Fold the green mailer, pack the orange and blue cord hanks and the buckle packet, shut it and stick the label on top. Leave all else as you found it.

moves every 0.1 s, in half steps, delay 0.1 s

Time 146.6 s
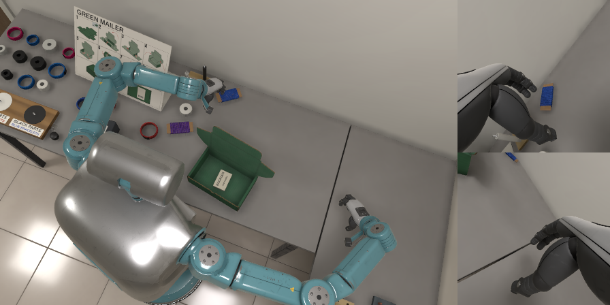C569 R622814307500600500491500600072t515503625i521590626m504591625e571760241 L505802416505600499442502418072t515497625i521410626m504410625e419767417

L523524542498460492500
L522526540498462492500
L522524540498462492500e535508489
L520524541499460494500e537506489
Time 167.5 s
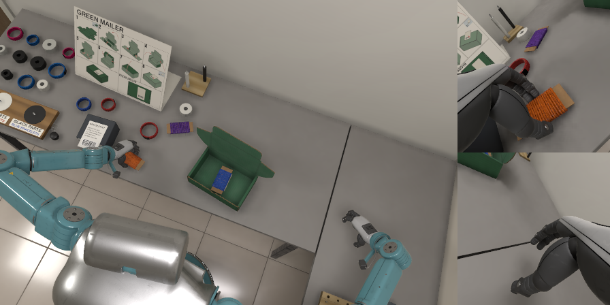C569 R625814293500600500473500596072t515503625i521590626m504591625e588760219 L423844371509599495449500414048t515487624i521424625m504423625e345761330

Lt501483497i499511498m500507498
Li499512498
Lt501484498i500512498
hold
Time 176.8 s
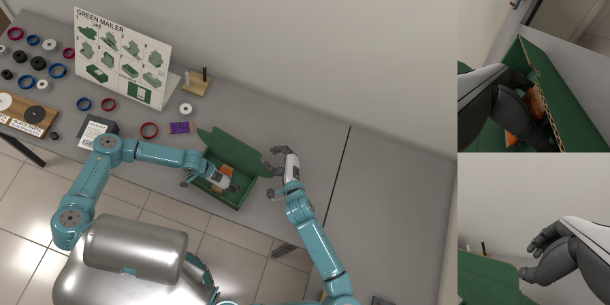C569 R550771345449568554550472582030t515524624i521569625m504569626e588755232 L513844345512598518410503543096t515513622i521398625m504394626e417786355

hold
Lt505494502
Lt505494501
hold
Li501511502
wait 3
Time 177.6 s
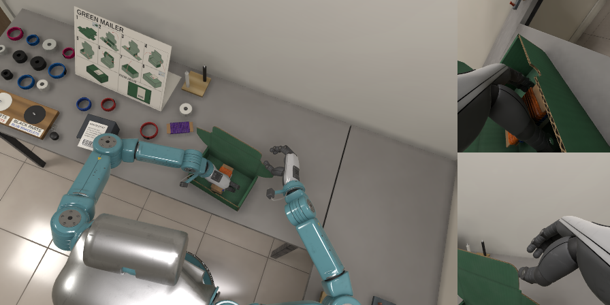C569 R550771345449568554550472582030t515524624i521569625m504569626e588755232 L513844345512598518410503543096t515513622i521398625m504394626e417786355

hold
hold
hold
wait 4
Re499510504
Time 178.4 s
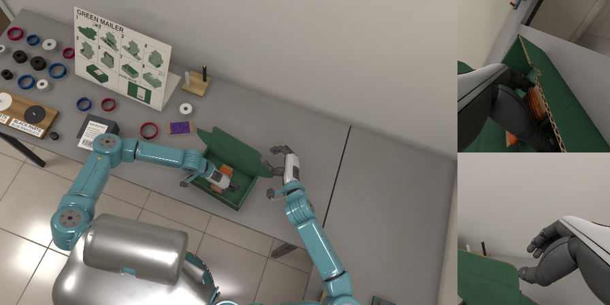C569 R550771345449568554550472582030t515524624i521569625m504569626e588755232 L513844345512598518410503543096t515513622i521399625m504394626e417786355

Re499528504
Re499540504
Re497540507
Re496544509 Lt505495501
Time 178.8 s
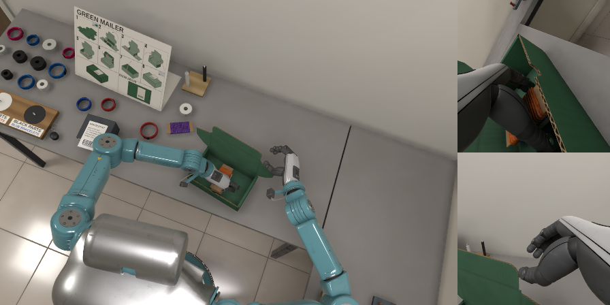C569 R550771345450568554550472582030t515524624i521569625m504569626e588760233 L513844345512598518410503543096t515513622i521399625m504394626e417786355

Re492548512
Re490550512
Re489550514
Re485554517
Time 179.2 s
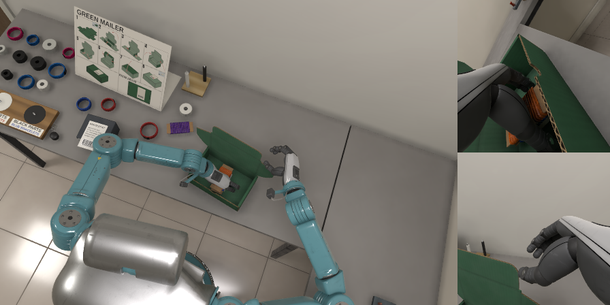C569 R550771345449568554550472582030t515524624i521569625m504569626e587769235 L513844345512598518410503543096t515513622i521399625m504394626e417786355

Re482556522
Re478558525
Re475558527
Re480540520
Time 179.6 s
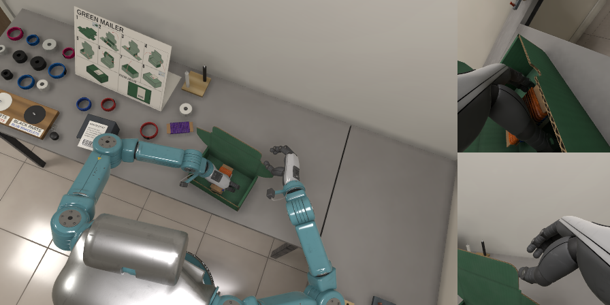C569 R550771345449568554550472582030t515524624i521569625m504569626e583781239 L513844345512598518410503543096t515513622i521399625m504394626e417786355

hold
hold
hold
hold
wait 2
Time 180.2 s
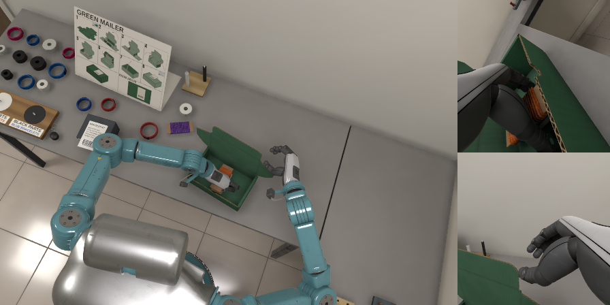C569 R550771345449568554550472582030t515524624i521569625m504569626e581786241 L513844345512598518410503543096t515513622i521399625m504394626e417786355

hold
hold
hold
hold
Li500511502
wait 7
R491518514
R479534527500502498500
R468546533502502498500
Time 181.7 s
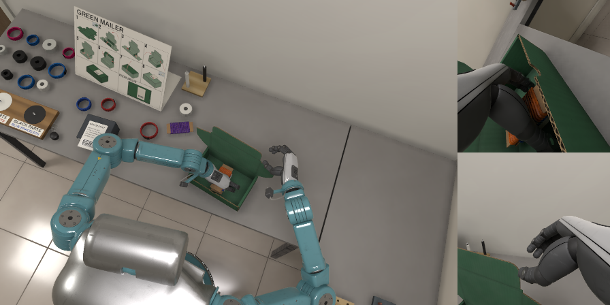C569 R549773347450568554550472582030t515524624i521569625m504569626e580787242 L513844345512598518410503543096t515513622i521399625m504394626e417786355

R461552532
R459554530504500499500
R461552528
R464546525502500498500
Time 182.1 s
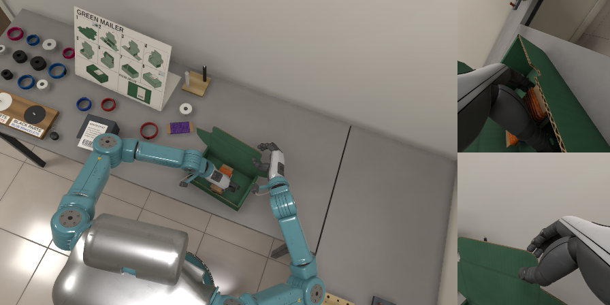C569 R540783353451567555550470581030t515524624i521569625m504569626e575794247 L513844345512598518410503543096t515513622i521399625m504394626e417786355

R470538522502500498500
R482524514
R495510505
Lt504495501
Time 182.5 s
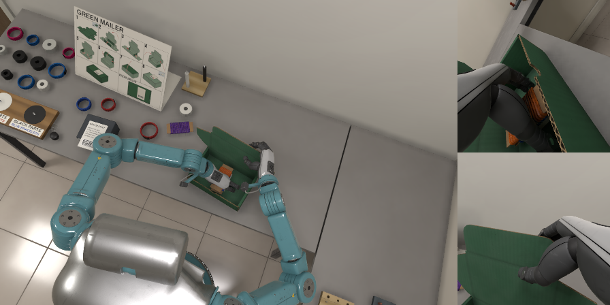C569 R535790356452567556550469581030t515524624i521569625m504569626e571800249 L513844345512598518410503543096t515513622i521399625m504394626e417786355

hold
Li501511503
hold
Li501511502
hold
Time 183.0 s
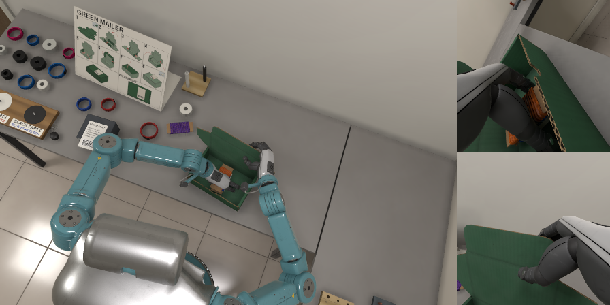C569 R535789356452567556550469581030t515524624i521569625m504569626e570800249 L513844345511598518410503543096t515513622i521400626m504394626e417786355

Li501509502
Li501509502
Li501510502
R500502502502500500500t500505500i500496500m500495500
R500502502506500497500t500506500i500495500m500494500
R500502502509500494500i500495500m500494500
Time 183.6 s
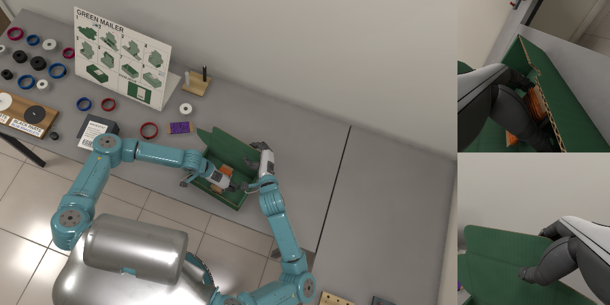C569 R535789356452567556550468581028t515525624i521568625m504568626e570800249 L513844345512598518410503543096t515513622i521399626m504394626e417786355

R502502502513500491500t500505500i500495500m500494500
R502504500517500491500t500504500i500495500m500494500
R500506498524500487500t500504500i500495500m500494500 Li501511502
R497506496529500482500t499504500i500494500m500494500
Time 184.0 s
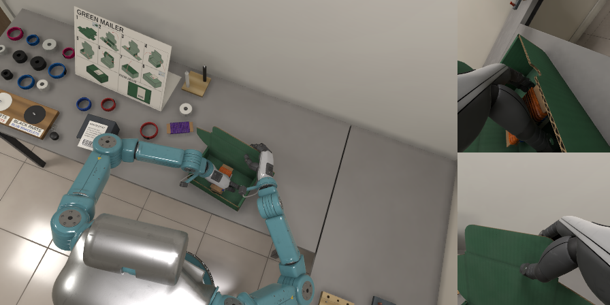C569 R535789356455564562548458577014t516532624i521562626m504560626e569802247 L513844345512598518410503543096t515513622i521399625m504394626e417786355

R497506496531500482500t499504500i500494500m500494500
R498506498531500482500t499500500i500500499m500494500
R500508500531500482500t501512496i500493497m500497498
R500510502531500482500t503527489i499484493m500494495
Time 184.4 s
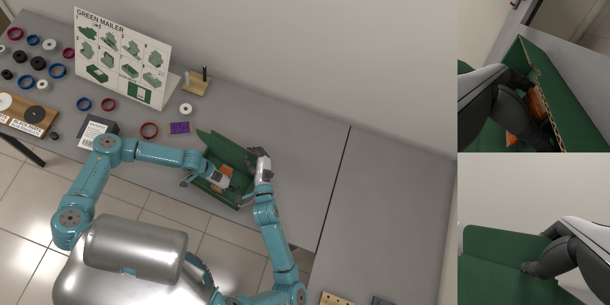C569 R535789356463555575541437566007t515533625i521557626m504553626e565809241 L513844345512598518410503543096t515513622i521399625m504394626e417786355

R503512506533502479500t504539480i498476489m501491493
R506512511533502479500t504538479m501492495
R509512513533500481500i498479489m500493496
R509512513533500481500
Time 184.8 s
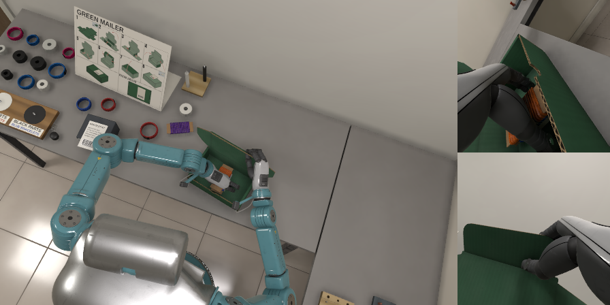C569 R535791356470542586530419550000t517538623i522553624m506549622e557816237 L513844345512598518410503543096t515513622i521399625m504394626e417786355

R509514515533502481500
R509516517533502481500t503535481
R511518516533500481500
R511520516533500481500
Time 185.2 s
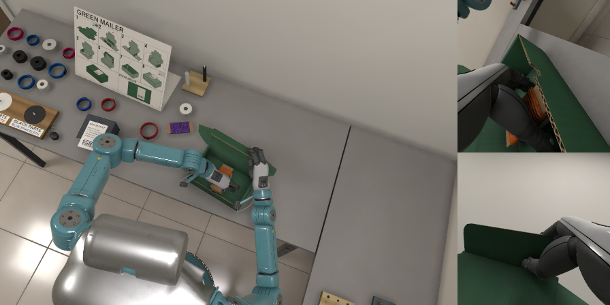C569 R537792359475525594518406530000t516539623i521553624m503549622e548821238 L513844345512598518410503543096t515513622i521399625m504394626e417786355

R512522520533502481500
R512522520529502482500m502491495
R512520518522500488500e475502538
R509518515515500491500
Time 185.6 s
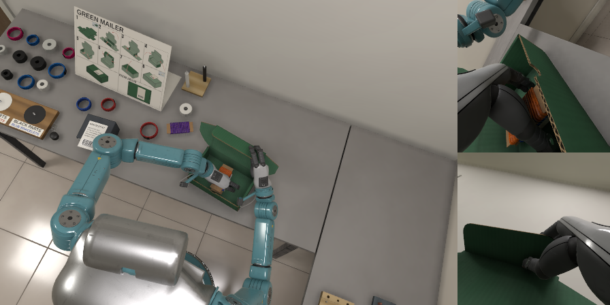C569 R538794361477506597504400507000t516540623i521554624m504550623e541824245 L513844345512598518410503543096t515513622i521399625m504394626e417786355

R506514511507500496500
Rt502532482m497489494
hold
hold
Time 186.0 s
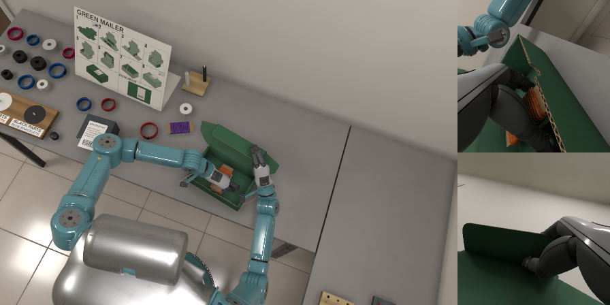C569 R539795363477499597500400499000t517540623i521554624m508550623e539824249 L513844345512598518410503543096t515513622i521399625m504394626e417786355

hold
hold
Rm497488493
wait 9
R500504500493500504500t502528486i499480490
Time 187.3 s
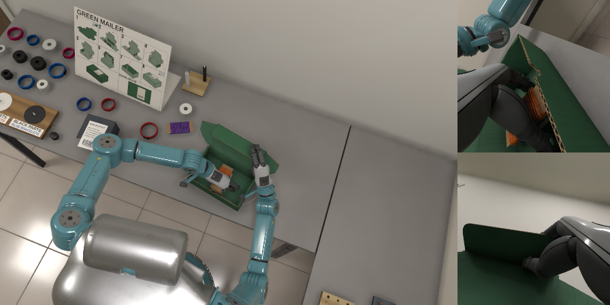C569 R539795363477499597500400499000t517541623i521554624m505550623e539824249 L513844345512598518410503543096t515513622i521399625m504394626e417786355

R497498494485500509500t500514494i499491496m500495497
R491494487476502515500t500499500i501500500m500501500
R490490482469502518500i501501500
R488488478467500521500t500498500i501501500m500501500
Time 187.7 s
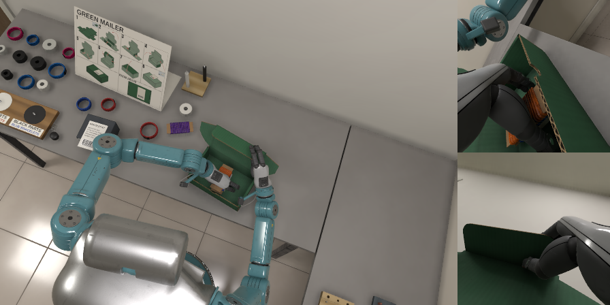C569 R538794361477507597505400508000t516540623i520555625m504551623e540824244 L513844345512598518410503543096t515513622i521399625m504394626e417786355

R485488476467500521500t500498500i500501500m500502500
R485490476467500521500t500497500i500503500m500504500
R485492476467500521500t499489501i500511500m500512501
R487494476471500520500t499484501i500517500m500517501
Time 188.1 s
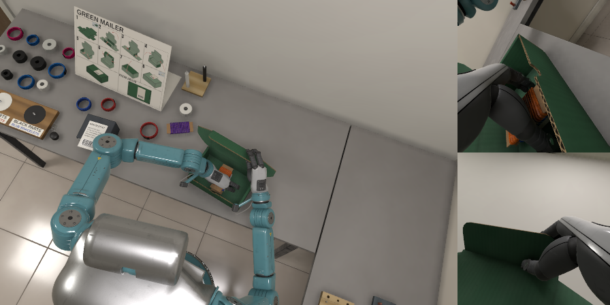C569 R535792355475526593519407531004t517537623i521557625m504554623e547822235 L513844345512598518410503543096t515513622i521399625m504394626e417786355

R491490475475500517500t499481501i500519501m500518502
R505480462478500512500t499481500i500519500m500519501
R520468445480498510500t499484500i500514500m500517501
R533458428480498512500i500508500
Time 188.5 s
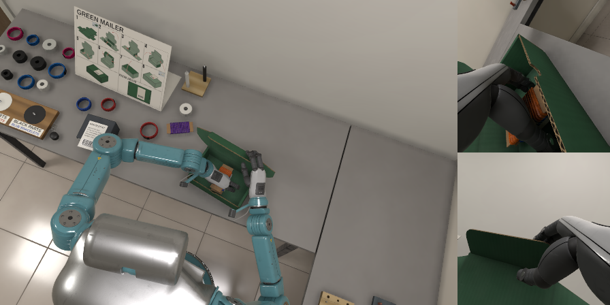C569 R533790349471540587530417548044t515518624i521578626m504574625e556818230 L513844345512598518410503543096t515513622i521399625m504394626e417786355

R536454424480500512500t500495500
R534466436477498509500
R534482457472494503500
R536498477467490500500
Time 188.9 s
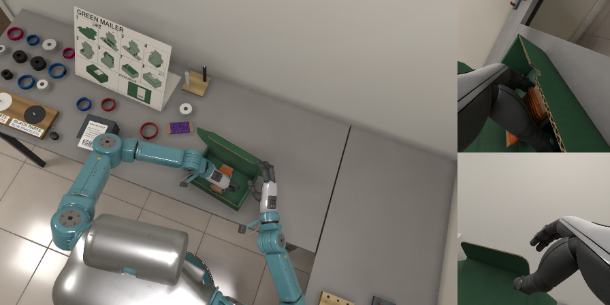C569 R539782333467550580535428560064t515508624i521586625m504586626e570803217 L513844345512598518410503543096t515513622i521399625m504394626e417786355

R536508487465490499500
R539512490465490499500
R539512490463490499500
R539512490463490499500
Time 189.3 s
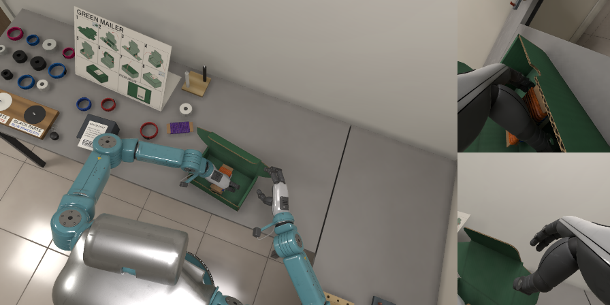C569 R546783328462568563530445578064t515507624i521586625m504586626e582780213 L513844345512598518410503543096t515513622i521399625m504394626e417786355

R539512490463490499500
R539516492464488501500
R540520496464488505500
R547534509468488514500
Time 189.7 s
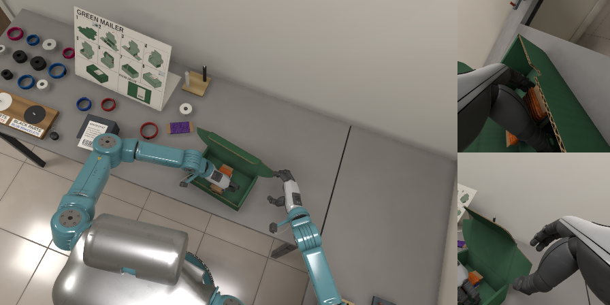C569 R555786325459582540524467591064t515507624i521586625m504586626e586770214 L513844345512598518410503543096t515513622i521399625m504394626e417786355

R553550522474490523500
R558562534481494530500
R559568539486498533500e492538553
R556568546490500534500e488540562
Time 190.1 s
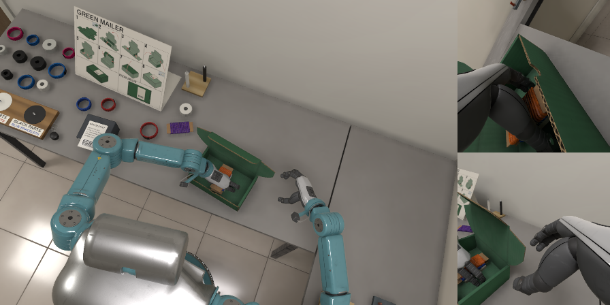C569 R566797329442579520520490597064t515507624i521586625m504586626e585777226 L513844345512598518410503543096t515513622i521399625m504394626e417786355

R551564553492502532500
R536552568495510525500 Li500511502
R522536581499518516500
R511520575502520510500
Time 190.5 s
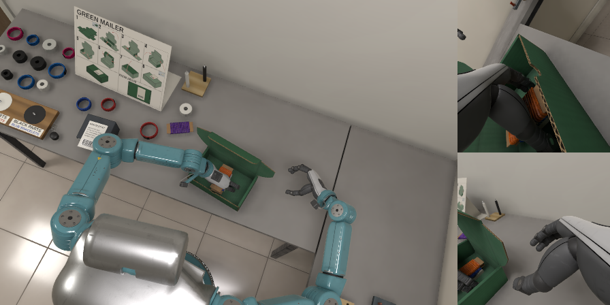C569 R574807338427566518523499597064t515507624i521586625m504586626e582784238 L513844345512598518410503543096t515513622i521399625m504394626e417786355

R507514558501516506500
R505506534501510504500
hold
R503502504
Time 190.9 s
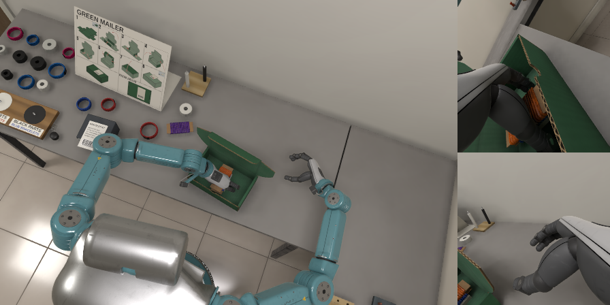C569 R575809351425561526533500594064t515507624i521586625m504586626e579786248 L513844345512598518410503543096t515513622i521399625m504394626e417786355

hold
hold
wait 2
Li501511503
hold
